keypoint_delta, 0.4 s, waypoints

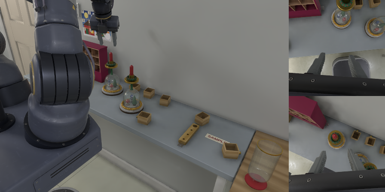R -152 285 967, 4 94 35, 99 0 -12, 50. L -297 334 903, 25 94 23, 69 0 -72, 55. Base. Camera 556, 1 50 87, 100 -3 0

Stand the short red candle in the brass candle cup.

R499501466499501500499501500 L500500500 B500500500
